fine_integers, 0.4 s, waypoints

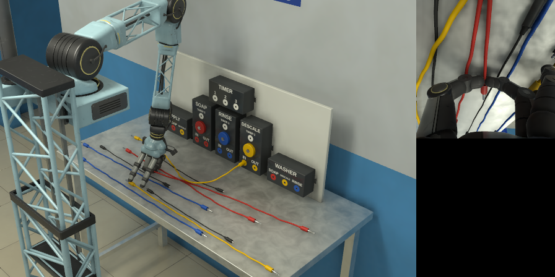R 479 167 7, -11 11 -99, -96 -28 7, 0, tips 0 -15 157, 30 117 163, 0 8 159, -30 119 161. Camera -898 -1564 1382, 62 62 -48, 71 -71 0
47888,16679,670,-24790,18742,2353,0,0,-1472,15749,3034,11699,16327,0,848,15944,-3034,11940,16125

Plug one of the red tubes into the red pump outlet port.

47877,16751,4206,-24776,18759,2357,45,0,-1187,15675,3034,10900,16802,0,368,15781,-3034,10812,16862
